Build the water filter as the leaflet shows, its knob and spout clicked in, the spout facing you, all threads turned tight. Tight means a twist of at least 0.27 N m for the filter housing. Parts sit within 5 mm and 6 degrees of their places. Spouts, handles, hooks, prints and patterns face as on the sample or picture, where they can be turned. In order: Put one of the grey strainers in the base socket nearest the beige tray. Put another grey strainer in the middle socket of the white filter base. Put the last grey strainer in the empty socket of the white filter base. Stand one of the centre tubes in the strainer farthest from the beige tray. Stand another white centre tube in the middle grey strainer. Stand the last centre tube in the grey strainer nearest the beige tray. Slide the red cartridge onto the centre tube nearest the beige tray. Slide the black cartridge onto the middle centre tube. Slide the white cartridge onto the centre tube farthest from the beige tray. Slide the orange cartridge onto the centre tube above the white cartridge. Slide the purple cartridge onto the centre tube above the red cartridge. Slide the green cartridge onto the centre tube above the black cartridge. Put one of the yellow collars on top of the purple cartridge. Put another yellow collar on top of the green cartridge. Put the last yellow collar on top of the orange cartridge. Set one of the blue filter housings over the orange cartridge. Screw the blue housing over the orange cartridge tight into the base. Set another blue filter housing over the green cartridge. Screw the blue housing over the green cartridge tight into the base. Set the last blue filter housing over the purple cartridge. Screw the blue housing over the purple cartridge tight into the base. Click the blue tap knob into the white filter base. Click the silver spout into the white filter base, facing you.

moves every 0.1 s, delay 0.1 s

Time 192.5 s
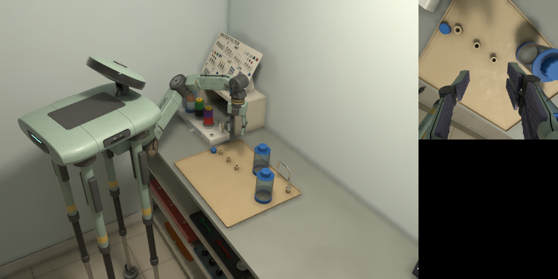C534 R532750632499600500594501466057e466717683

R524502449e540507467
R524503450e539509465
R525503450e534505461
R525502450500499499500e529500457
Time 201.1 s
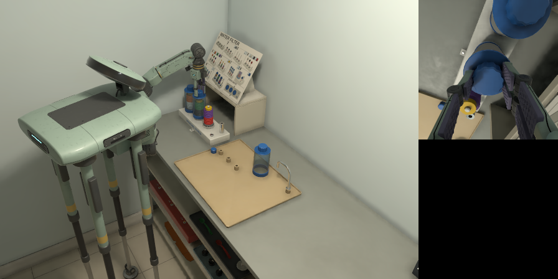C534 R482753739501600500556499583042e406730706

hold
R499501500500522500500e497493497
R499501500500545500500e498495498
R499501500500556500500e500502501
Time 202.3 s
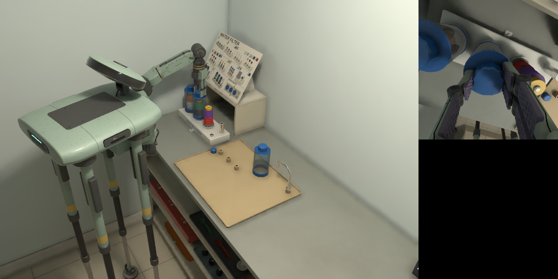C534 R482753739500600499565499424042e407730706

hold
hold
hold
R498500500500500500515
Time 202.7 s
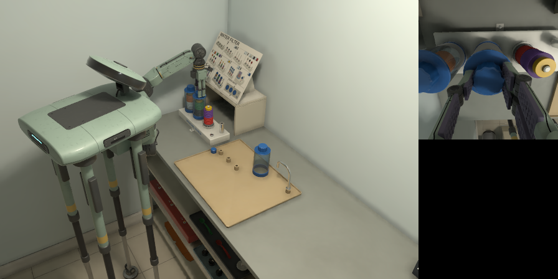C534 R482753739500600499549499413042e407730706

R498500500500497500500
R498499500500477500500
R499499500500456500500e498493497
R500500500500445500500e497489495
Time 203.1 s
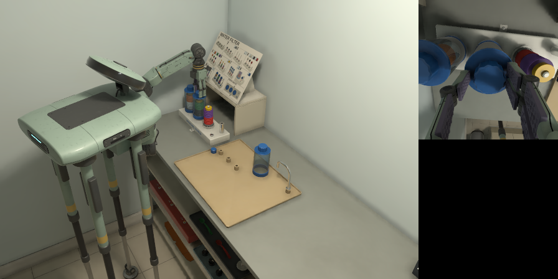C534 R481753739500600499573499431057e406729705

R500500500500441500500
R500500500500441500500e496488494
R500500500500442500500
R500500500500441500500e497486493
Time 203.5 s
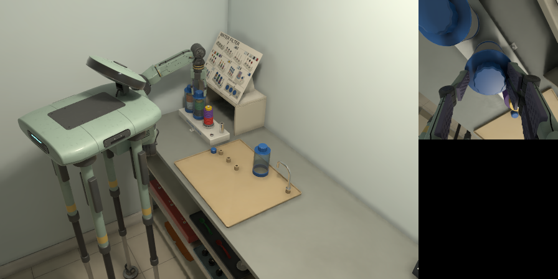C534 R481753739501600500600499507057e405724703

R500500500500441500500
R500499500500442500500e498485492
R500500500500441500500e499491495
R500500500500442500500
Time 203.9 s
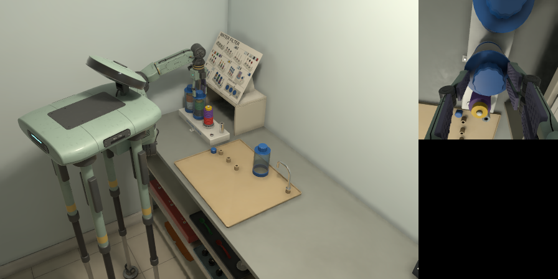C534 R481753739500600500560499580057e404719700

R500500500500442499500e500499499
R500499500500442500500e500502501
R500500500500442500500
R501500500500442500500e501501501
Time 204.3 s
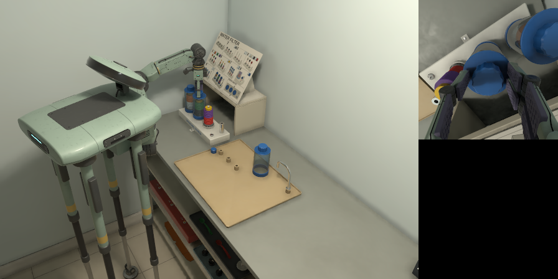C534 R481753739500600501483499598057e404719700

R500500500500441500500
R500500500500443500500e501500500
R500500500500441500500
R500500500500442500500e500502501
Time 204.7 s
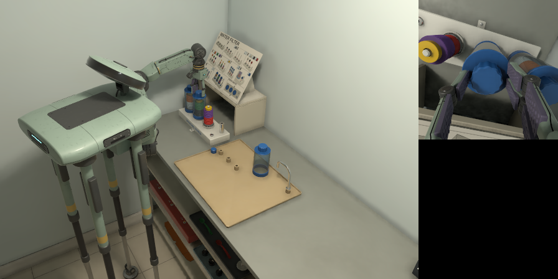C534 R481753739500600500415499553057e405718700

R500500500500441500500
R500501500500442500500e500501500
R500500500500442500500e500503501
R500500500500442500500
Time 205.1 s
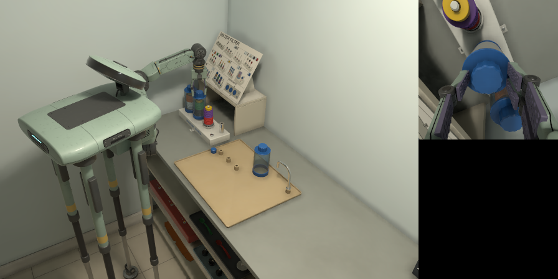C534 R481753739499600500407499462057e405719700

R500500500500442500500e500501501
R500500499500441500500
R500500500500442500500
R500500500500446500500
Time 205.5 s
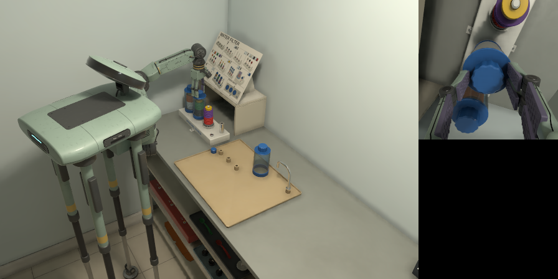C534 R481753739499600499457499410057e405718700

R500500500500455500473e500500499
R500500500500472500500
R500501500500492500500
R500501500500521500500
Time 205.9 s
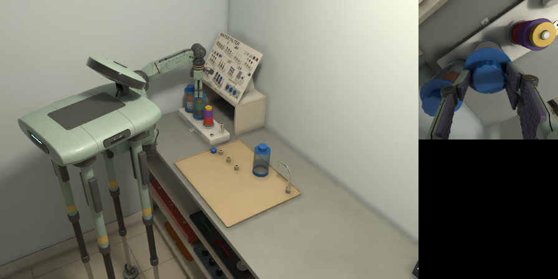C534 R481753739500600499497499400047e405718699

R500501500500544500500
R500501500500556500500
R500501500500558500500e501512507
R500501500500557500500
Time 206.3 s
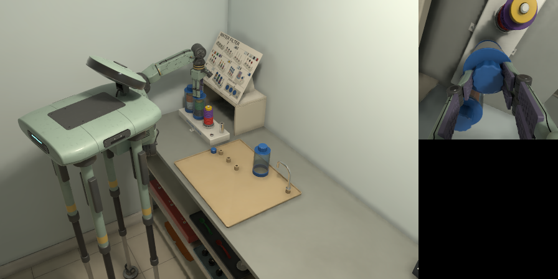C534 R482753739499600500432499426042e405723703

R499501500500557500500
R499501499500558500500e501513506
R499501499500557500500
R499501499500557500500e499506502
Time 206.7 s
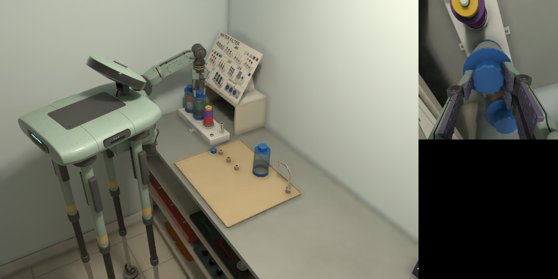C534 R482753739499600501400499499042e406728705

R499501499500558500500e497497498
R498501499500557500500
R498500499500557500500e498505502
R498500499500558500500e497499500
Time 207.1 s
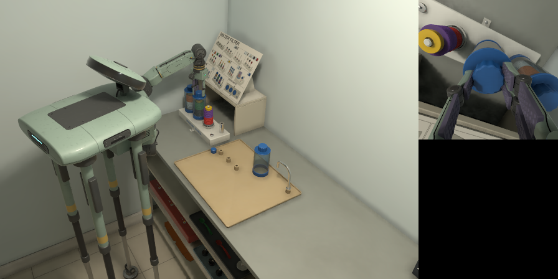C534 R482753739500600501432499573042e406729705

R497500500500557500500e497497499
R497500500500558500500
R497500500500556501500e498499499
R497500500500557501500e498496498
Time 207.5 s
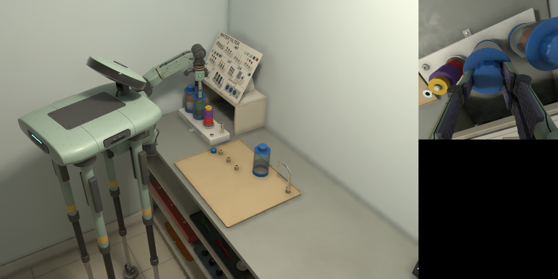C534 R482753739501600501517499599042e406729705

R497500501500557501500
R497500501500558501500e499499499
R497500501500558501500e498496498
R497500501500556501500
